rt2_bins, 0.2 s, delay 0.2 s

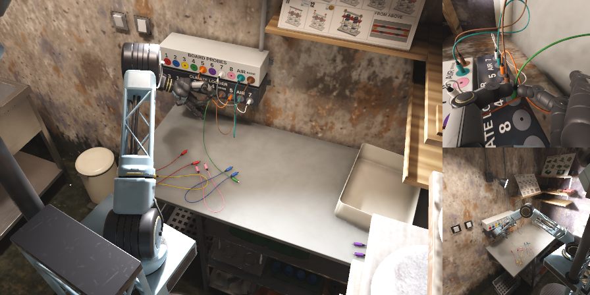R 815 242 237, 49 -79 -37, -6 39 -92, 6, tips 0 -17 158, 30 110 168, 0 12 158, -30 108 170. Base. Camera -249 -486 1239, 59 37 -72, 52 -85 -2

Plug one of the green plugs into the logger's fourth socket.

0 128 128 128 128 128 128 218 128 128 128 128 128 128 128 127 128 128 130 127 128 128 128
